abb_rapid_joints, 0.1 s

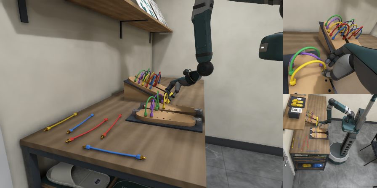R joints 7 64 126 -59 39, 525 -22 67, 34 34 -88, 80 -60 8, 19, tips 15 30 124, 23 65 125, 7 63 125. Torso joints 788. Base. Camera 219 822 307, 48 -84 -25, -87 -50 1
MoveAbsJ [6.8,63.5,126.1,-59.1,38.7], vmax, fine, tool0;
g_MoveTo 18.6;
Set_thumb [15.1,30.3,124.5];
Set_index [23.4,64.5,125.3];
Set_middle [6.7,63.3,125.3];
Set_torso [787.6];
Set_base [0.0,0.0,0.0];

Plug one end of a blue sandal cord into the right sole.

MoveAbsJ [7.1,57.5,129.0,-55.0,33.5], vmax, fine, tool0;
g_MoveTo 17.4;
Set_thumb [15.1,30.0,124.4];
Set_index [23.5,63.0,125.2];
Set_middle [6.8,63.5,125.3];
Set_base [0.1,0.0,0.0];
